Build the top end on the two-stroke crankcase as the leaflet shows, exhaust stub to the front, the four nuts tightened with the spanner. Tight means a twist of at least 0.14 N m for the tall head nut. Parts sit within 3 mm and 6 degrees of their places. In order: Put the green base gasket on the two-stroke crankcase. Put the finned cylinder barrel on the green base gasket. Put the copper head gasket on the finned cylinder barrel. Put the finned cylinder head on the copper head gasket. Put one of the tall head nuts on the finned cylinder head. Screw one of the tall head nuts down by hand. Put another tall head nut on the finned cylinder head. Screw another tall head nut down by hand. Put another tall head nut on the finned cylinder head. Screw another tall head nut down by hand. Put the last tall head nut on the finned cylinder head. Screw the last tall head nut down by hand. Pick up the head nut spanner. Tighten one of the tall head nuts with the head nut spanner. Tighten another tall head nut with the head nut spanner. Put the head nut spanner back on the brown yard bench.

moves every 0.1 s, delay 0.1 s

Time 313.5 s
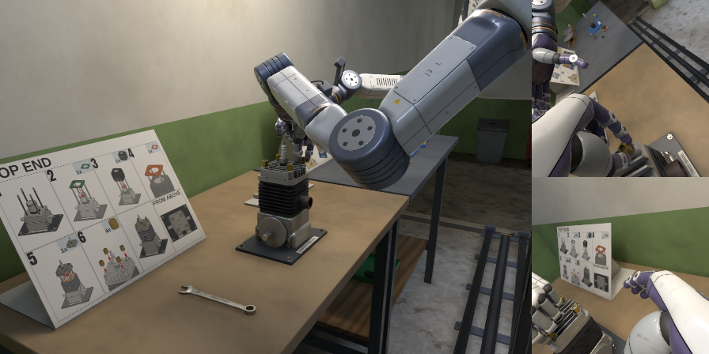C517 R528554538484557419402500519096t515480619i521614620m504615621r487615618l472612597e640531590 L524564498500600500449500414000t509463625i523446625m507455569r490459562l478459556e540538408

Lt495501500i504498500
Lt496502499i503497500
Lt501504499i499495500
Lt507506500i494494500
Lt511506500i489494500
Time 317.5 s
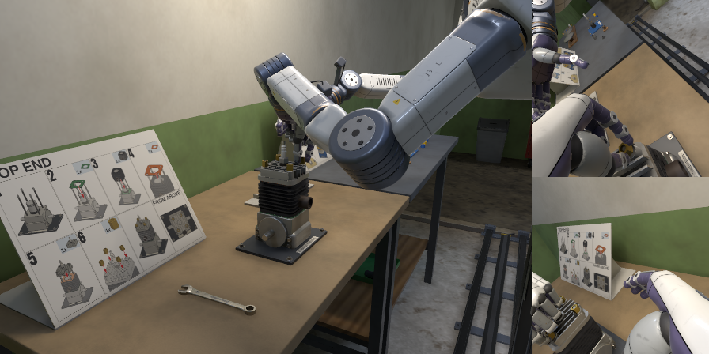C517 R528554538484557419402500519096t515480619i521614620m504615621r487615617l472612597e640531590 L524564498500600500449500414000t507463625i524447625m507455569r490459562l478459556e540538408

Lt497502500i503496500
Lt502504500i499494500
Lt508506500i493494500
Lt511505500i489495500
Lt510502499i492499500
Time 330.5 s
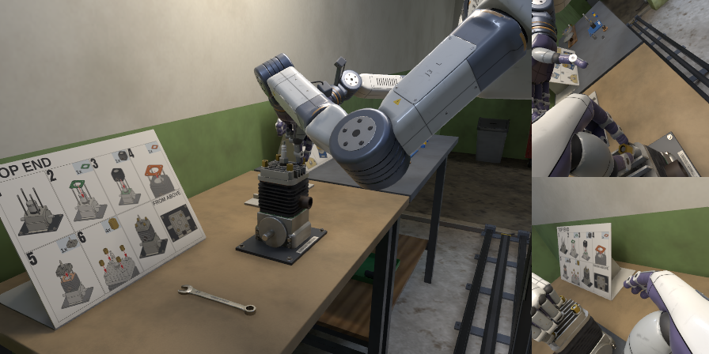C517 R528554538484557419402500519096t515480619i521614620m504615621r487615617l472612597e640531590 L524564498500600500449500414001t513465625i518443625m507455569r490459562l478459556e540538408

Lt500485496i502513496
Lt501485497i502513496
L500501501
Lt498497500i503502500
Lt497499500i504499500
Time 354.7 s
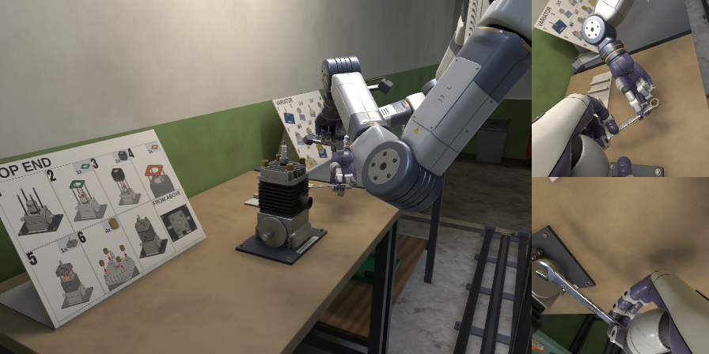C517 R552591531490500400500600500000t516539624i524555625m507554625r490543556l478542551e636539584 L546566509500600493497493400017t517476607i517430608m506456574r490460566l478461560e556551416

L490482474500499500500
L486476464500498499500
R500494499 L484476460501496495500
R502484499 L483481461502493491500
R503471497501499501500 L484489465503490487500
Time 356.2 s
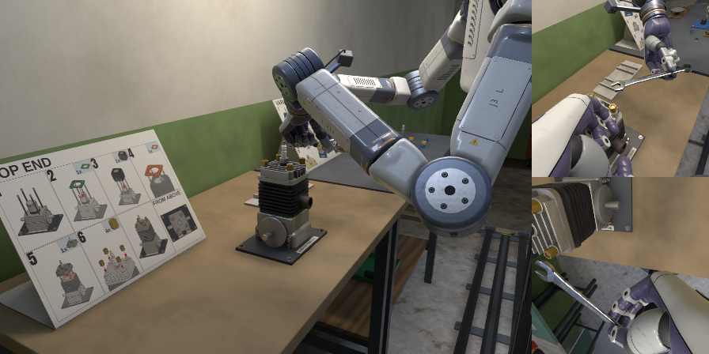C517 R552555512536503407490599499000t515539624i524555625m507554625r490543556l478542551e613536584 L531553471549585521541498409017t517476607i517430608m506456574r490460566l478461560e566550385

R484525479 L491502477508488488500
R485524486500499501500 L492502478509487488500
R488517488 L493502478509487488500
R490508491 L493501480509489489500
L493502481508490491500
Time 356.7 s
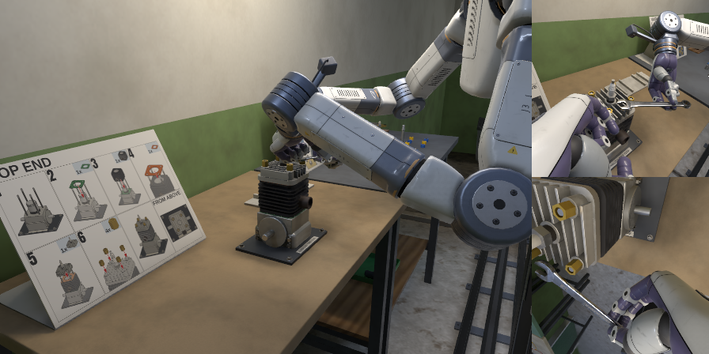C517 R545564503544503410488599498000t515539624i524555625m507554625r490543556l478542551e604540576 L526554460558568544560500420017t517476607i517430608m506456574r490460566l478461560e577552379

L494502485506492492500
L496501488504493494500
L498500493503496496500
hold
hold
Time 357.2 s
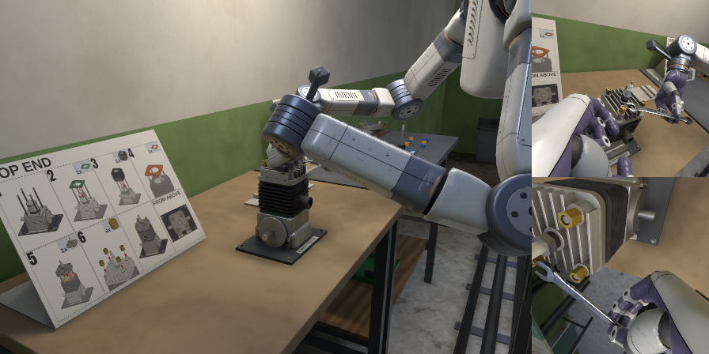C517 R544565502543503410488599498000t515539624i524555625m507554625r490543556l478542551e604540576 L524554455559558556569500427017t517476607i517430608m506456574r490460566l478461560e582552377

L500501500500500500500
hold
L500500500
R501501498501501500500
R501501497
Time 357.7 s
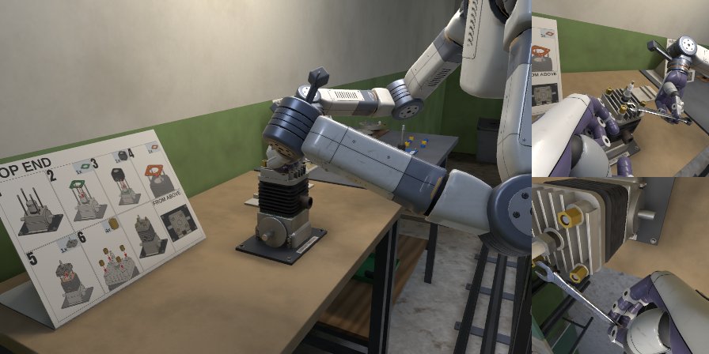C517 R544565502543503410488599498000t515539624i524555625m507554625r490543556l478542551e604540576 L524554455560557556569500427017t517476607i517430608m506456574r490460566l478461560e582552377

R500502496502502500500t500509497
R500502496502502499500
R500501497
R499500498
R498500499
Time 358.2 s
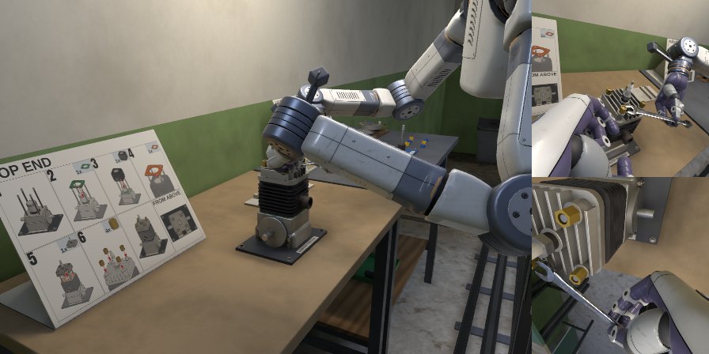C517 R544566500541505409490599501000t515539624i524555625m507554625r490543556l478542551e604540575 L524554455560557556569500427017t517476607i517430608m506456574r490460566l478461560e582552377

R498500499
R498500499
R498500498
R498500498
R497499497
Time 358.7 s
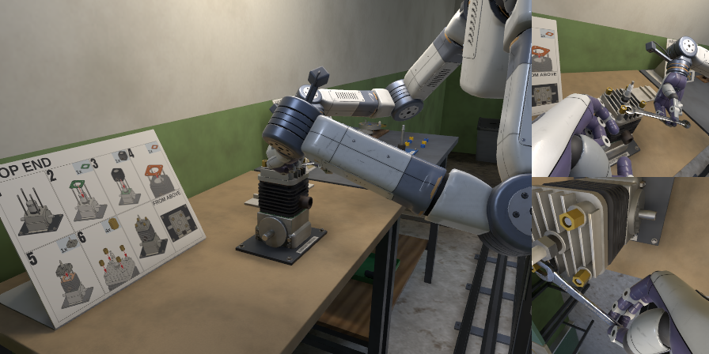C517 R543566500541505409490599501000t515539624i524555625m507554625r490543556l478542551e603540574 L524554455560557556569500427017t517476607i517430608m506456574r490460566l478461560e582552377

R496499497
R496500497
R497500497
R498500497
hold
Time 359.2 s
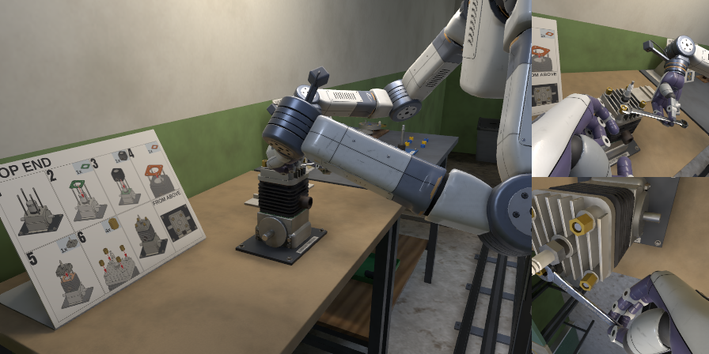C517 R541565498541505409490599501000t515539624i524555625m507554625r490543556l478542551e602540573 L524554455560557556569500427017t517476607i517430608m506456574r490460566l478461560e582552377

R499500500
hold
hold
hold
R504500494500507501500
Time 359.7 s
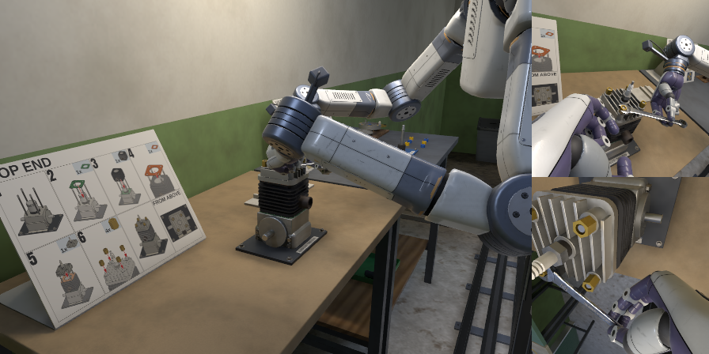C517 R541565498541505409490599501000t515539624i524555625m507554625r490543556l478542551e601540573 L524554455560557556569500427017t517476607i517430608m506456574r490460566l478461560e582552377

R508501488500514501500
R510500484500518500500
R509499483500518500500
R508500483500518500500
R507500482499518500500
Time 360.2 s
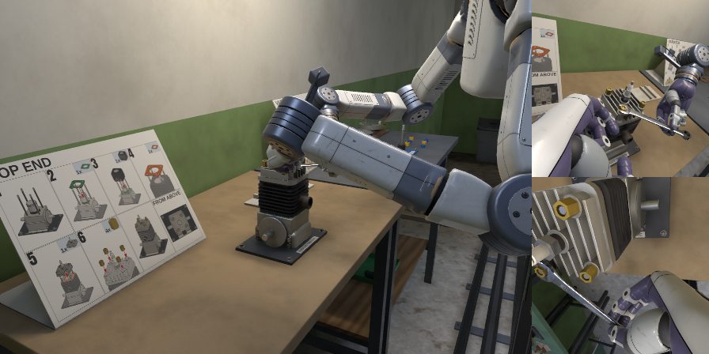C517 R543566490515506401490599504000t515539624i524555625m507554625r490543556l478542551e614544575 L524554455560557556569500427017t517476607i517430608m506456574r490460566l478461560e582552377

R505500482499518500500
R504500482500518500500
R503500482500518500500
R502499482500517500500e515508493
R501499488500511500500
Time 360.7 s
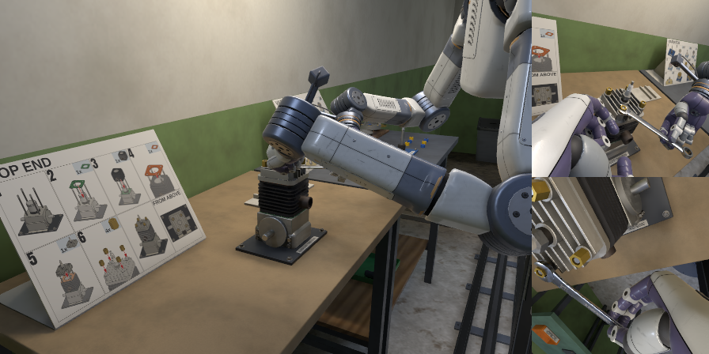C517 R544566482484505402492599507000t515539624i524555625m507554625r490543556l478542551e624548572 L524554455560557556569500427017t517476607i517430608m506456574r490460566l478461560e582552377

Rt501509497i498492497
R500500499500501500500
hold
hold
R500500503500496500500
R500500507500492500500
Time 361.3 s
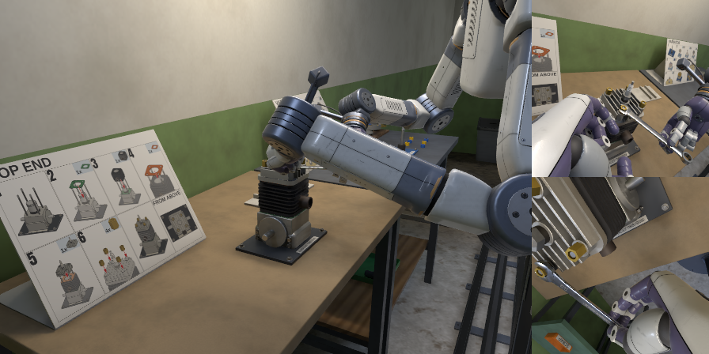C517 R544566481480505402492599507000t516539624i524555625m507554625r490543556l478542551e624549571 L524554455560557556569500427017t517476607i517430608m506456574r490460566l478461560e582552377

R500500507500493500500
hold
hold
hold
R500500493500507500500
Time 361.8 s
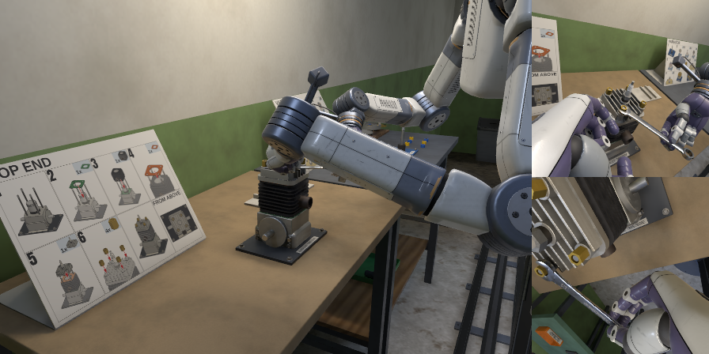C517 R544566483487505401492599506000t516539624i524555625m507554625r490543556l478542551e622547573 L524554455560557556569500427017t517476607i517430608m506456574r490460566l478461560e582552377

R500501486500513500500
R500500481500517500500
R500499483500516501500
R500499488500511501500
hold
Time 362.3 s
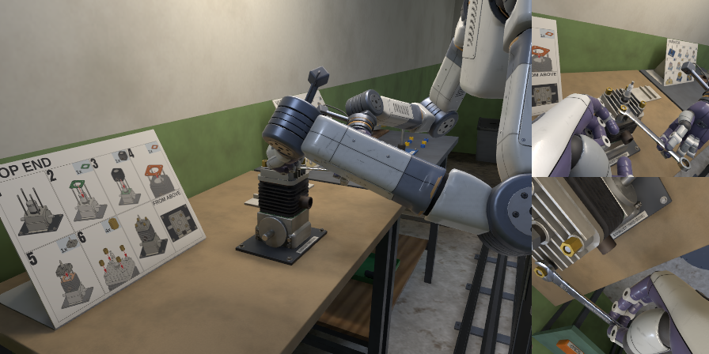C517 R543566477466505406493599508000t516539624i524555625m507554625r490543556l478542551e628553566 L524554455560557556569500427017t517476607i517430608m506456574r490460566l478461560e582552377

hold
R500500499
hold
R500500501500498500500
R501500505500494500500
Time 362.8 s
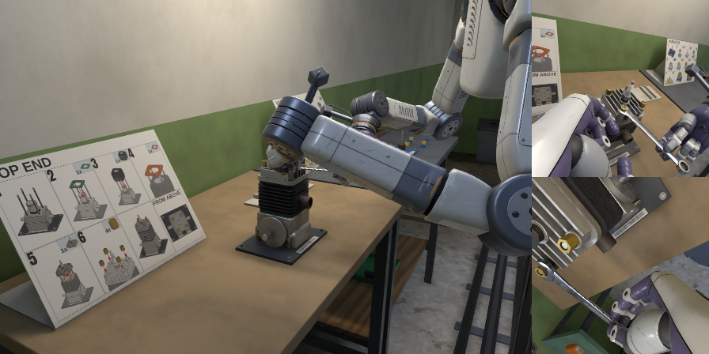C517 R543566476464505407493599508000t516539624i524555625m507554625r490543556l478542551e628553566 L524554455560557556569500427017t517476607i517430608m506456574r490460566l478461560e582552377

R501500507500493500500
hold
hold
hold
hold
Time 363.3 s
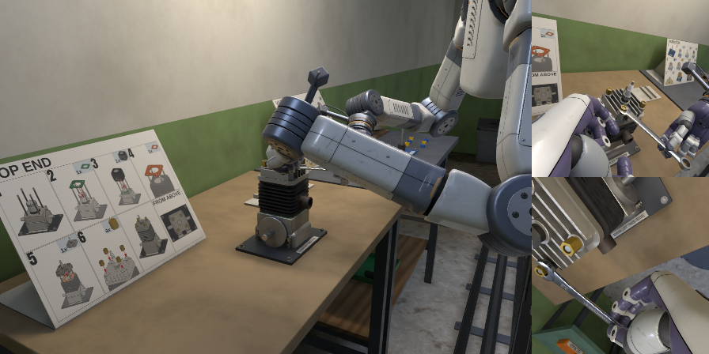C517 R544566478470505405492599508000t516539624i524555625m507554625r490543556l478542551e627551568 L524554455560557556569500427017t517476607i517430608m506456574r490460566l478461560e582552377

R501500500
R503500500
R505500500
R505500500500499500500
R505500500
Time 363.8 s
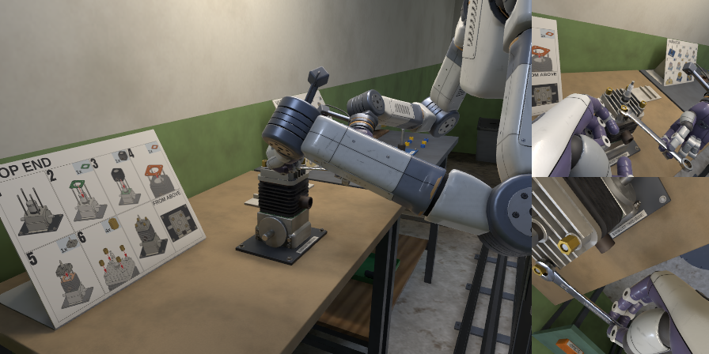C517 R545566478470505405492599508000t516539624i524555625m507554625r490543556l478542551e628551569 L524554455560557556569500427017t517476607i517430608m506456574r490460566l478461560e582552377

R505499500
R505499500
hold
Rt499509497i498493497m499498499
hold
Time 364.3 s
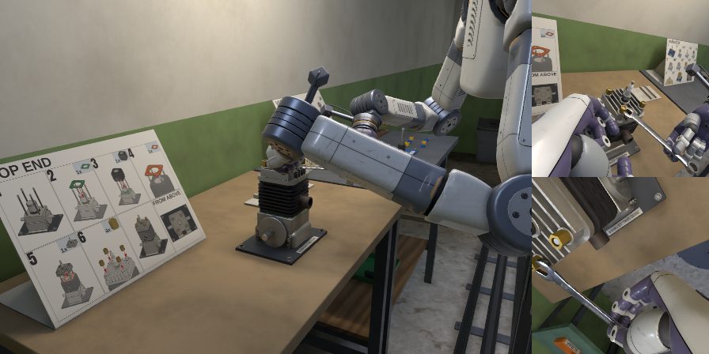C517 R547565478471505404493599508000t516539624i524555625m507554625r490543556l478542551e629551569 L524554455560557556569500427017t517476607i517430608m506456574r490460566l478461560e582552377

hold
R510498499500501500500
R520495501
R526487509500498500500
R525481519500493500500
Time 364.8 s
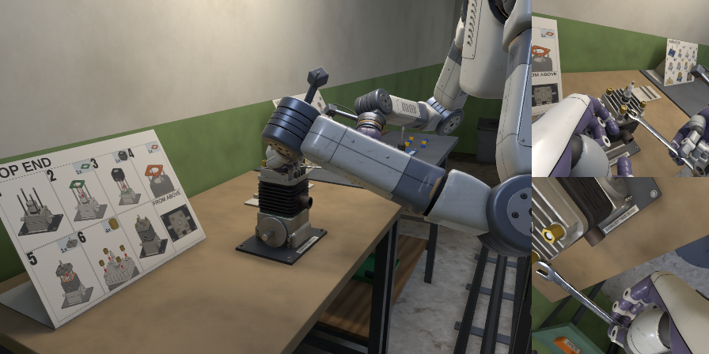C517 R552564478470505405493599508000t515539624i523555625m506554625r490543556l478542551e634549572 L524554455560557556569500427017t517476607i517430608m506456574r490460566l478461560e582552377

R518483525500487500500
R510489528500483500500
R503494529500481500500
R501496529500480500500
R499496529500480500500
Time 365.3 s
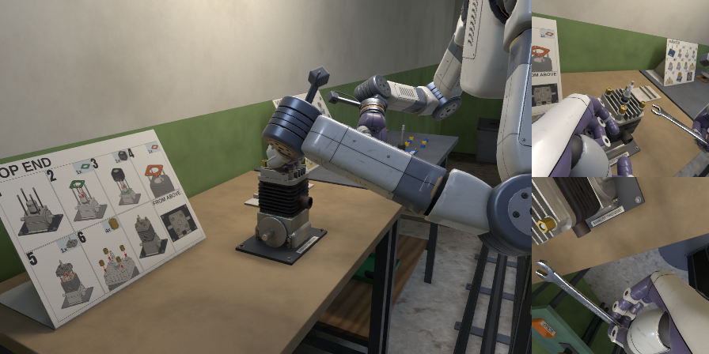C517 R560558491495506400491599506000t515539624i523555625m506554625r490543556l478542551e632538585 L524554455560557556569500427017t517476607i517430608m506456574r490460566l478461560e582552377

R497498528500481500500
R495499529500480500500
R494500529500480500500
R492499528500480500500
R491499527500481500500
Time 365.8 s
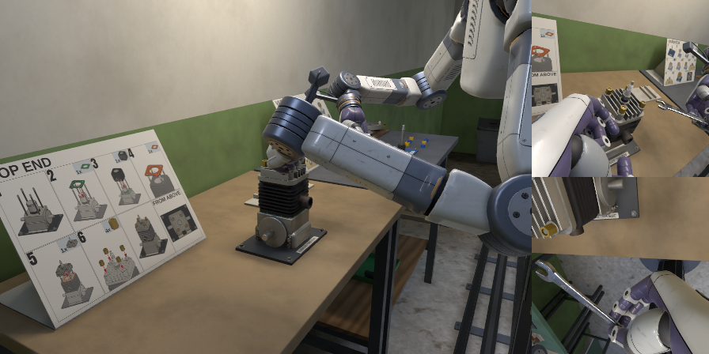C517 R559557506529506404490599503000t515539624i523555625m506554625r490543556l478542551e622533588 L524554455560557556569500427017t517476607i517430608m506456574r490460566l478461560e582552377

R488499526501481501500
R487500525501480501500
R486500524500480500500
R485500524500481500500e464488495
R482502523501481500500e462483496
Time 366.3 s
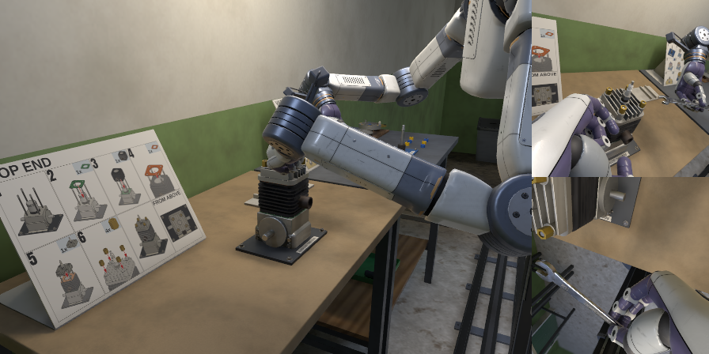C517 R554557519559506419489599499000t515539624i523555625m506554625r490543556l478542551e606530586 L524554455560557556569500427017t517476607i517430608m506456574r490460566l478461560e582552377

R480503521501481500500e459480494
R478505519501481500500e458481489
R477507517501482501500e460481487
R477512510500487501500m500496498e463482485
R478516502500492500500e468484484
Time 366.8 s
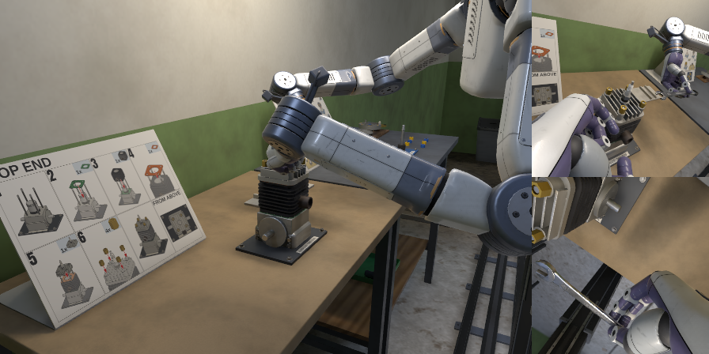C517 R545560530581507442490599497000t515539624i523555625m506554625r490543556l478542551e586521581 L524554455560557556569500427017t517476607i517430608m506456574r490460566l478461560e582552377

R484514494e477488487
R491510489e485492492
R497505491
R499502496
hold
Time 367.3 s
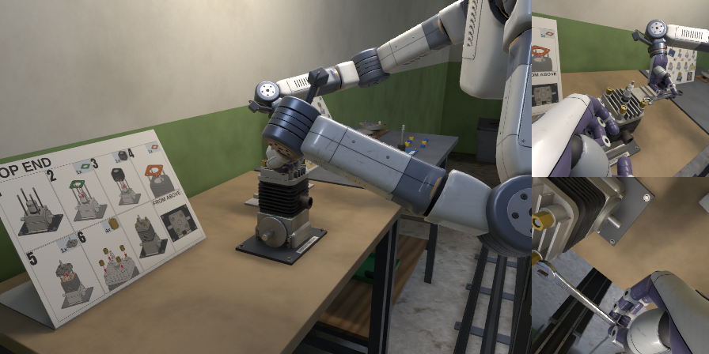C517 R539565528584506446490599496000t515539624i523555625m506554625r490543556l478542551e578517577 L524554455560557556569500427017t517476607i517430608m506456574r490460566l478461560e582553377

hold
hold
R500501499499501501500
R500502497498501501500
R500502497
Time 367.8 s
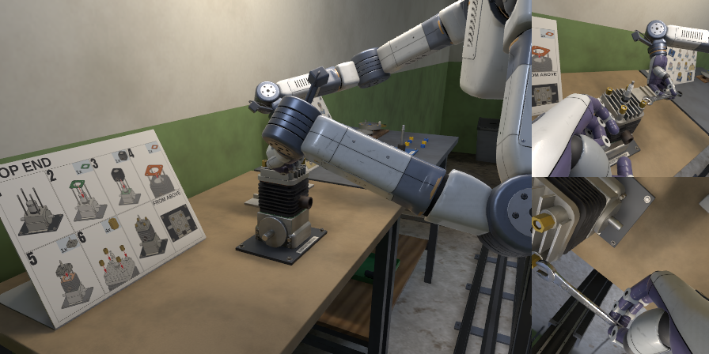C517 R539565527583507445489599496000t515539624i523555625m506554625r490543556l478542551e579517577 L524554455560557556569500427017t517476607i517430608m506456574r490460566l478461560e582553377

R499501497498500500500
R499500498499500500500
R499500498
hold
R499500498
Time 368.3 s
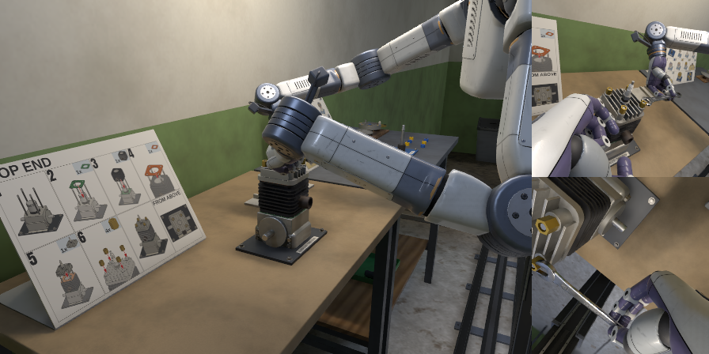C517 R538565526583506445489599494000t515539624i523555625m506554625r490543556l478542551e578518576 L524554455560557556569500427017t517476607i517430608m506456574r490460566l478461560e582553377

R499500497
R499500496
R499500495
R499500495
R499500495
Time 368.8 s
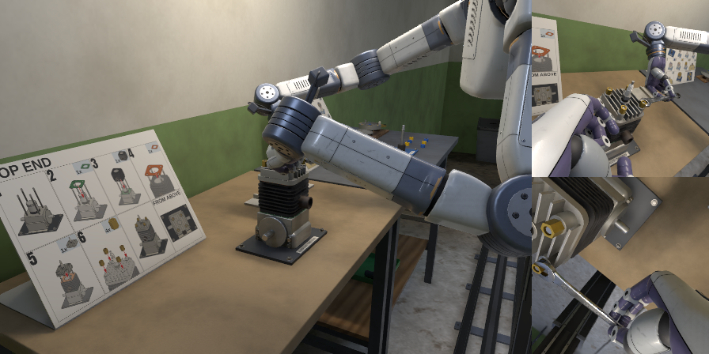C517 R538566524583506445489599494000t515539624i523555625m506554625r490543556l478542551e578518575 L524554455560557556569500427017t517476607i517430608m506456574r490460566l478461560e582553377

R499500496
hold
hold
hold
R506500497500507500500
